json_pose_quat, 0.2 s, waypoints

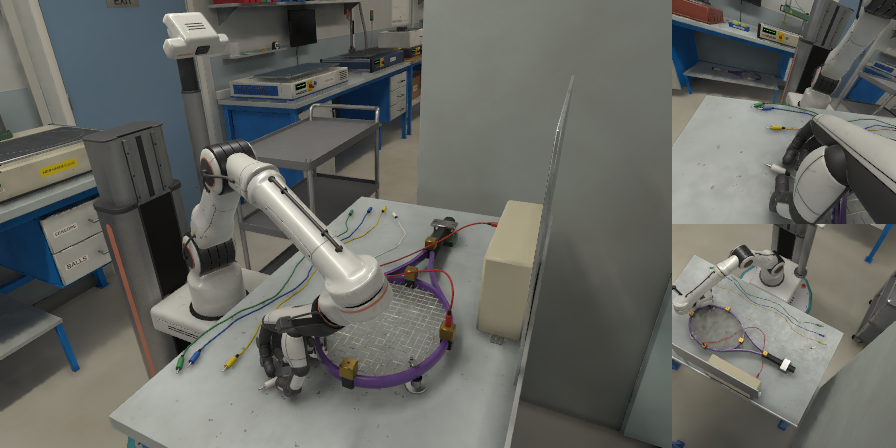R 462 -279 -1, -14 -27 -95, -89 46 0, 7, tips 25 46 154, 25 87 157, 9 61 105, -14 57 94, -30 55 85. Base. Camera 869 -755 619, -43 79 -44, 89 46 -5
{"arm": {"position": [0.462, -0.279, -0.001], "rotation": [0.133, 0.513, -0.844, 0.082], "gripper": 0.007, "thumb": [0.025, 0.046, 0.154], "index": [0.025, 0.087, 0.157], "middle": [0.009, 0.061, 0.105], "ring": [-0.014, 0.057, 0.094], "little": [-0.030, 0.055, 0.085]}, "base": [0.000, 0.000, 0.000]}

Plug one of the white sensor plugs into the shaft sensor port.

{"arm": {"position": [0.461, -0.279, -0.004], "rotation": [0.134, 0.513, -0.844, 0.081], "gripper": 0.001, "thumb": [0.025, 0.050, 0.154], "index": [0.026, 0.082, 0.156], "little": [-0.031, 0.056, 0.084]}}
